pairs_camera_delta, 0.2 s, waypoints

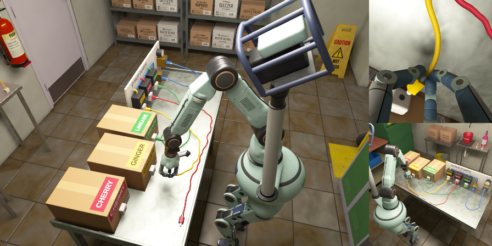R -75 250 1323, -9 75 65, -9 64 -76, 4, tips 0 -17 146, 2 4 146, -8 5 142. Base. Camera 1154, 0 -72 -69

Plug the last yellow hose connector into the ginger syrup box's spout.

position x=-7 y=-2 z=+2 rotation rx=+0.0 ry=+0.4 rz=+0.4 grip=+6 thumb thumb_x=+0 thumb_y=+21 thumb_z=-11 index index_x=-25 index_y=-17 index_z=-22 middle middle_x=+16 middle_y=-10 middle_z=-11 | base forward=+0 left=+0 turn_left=+0.0
